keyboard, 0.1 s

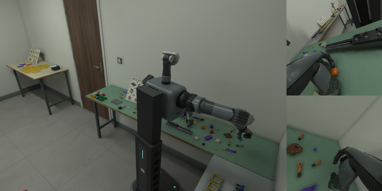R 800 965 1101, -1 100 0, 97 1 23, 13, tips 17 26 107, 26 67 109, 6 44 75, -13 41 67. L 458 1110 1471, 0 100 0, -11 0 99, 21, tips 17 -21 107, 26 -72 109, 6 -44 75, -13 -40 67. Base. Camera 1889, 0 46 89, 100 0 0

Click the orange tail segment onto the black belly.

R> x1 L> r2 x7
